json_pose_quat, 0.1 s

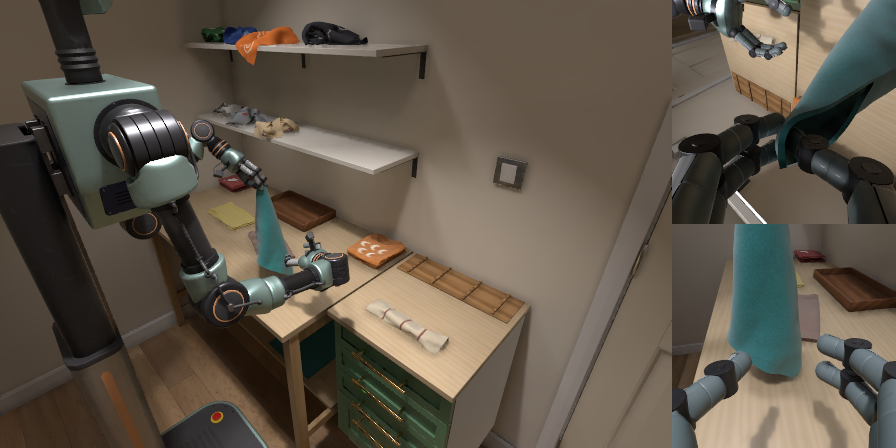R 457 -85 186, 17 94 -30, 98 -16 6, 49, tips 0 -34 145, 12 33 146, -12 32 147. L 452 80 366, 41 -59 -69, 5 77 -63, 0, tips 0 7 143, 12 -7 145, -12 -6 145. Base. Camera -109 -893 816, 59 65 -48, 73 -68 -3
{"right": {"position": [0.457, -0.085, 0.186], "rotation": [0.363, -0.604, -0.535, -0.466], "gripper": 0.049, "thumb": [0.000, -0.034, 0.145], "index": [0.012, 0.033, 0.146], "middle": [-0.012, 0.032, 0.147]}, "left": {"position": [0.452, 0.080, 0.366], "rotation": [0.205, -0.049, 0.919, -0.333], "gripper": 0.000, "thumb": [0.000, 0.007, 0.143], "index": [0.012, -0.007, 0.145], "middle": [-0.012, -0.006, 0.145]}, "base": [0.000, 0.000, 0.000]}

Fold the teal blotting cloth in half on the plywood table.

{"right": {"middle": [-0.012, 0.033, 0.147]}, "left": {"thumb": [0.000, -0.013, 0.132], "index": [0.012, 0.009, 0.137], "middle": [-0.012, 0.009, 0.137]}}
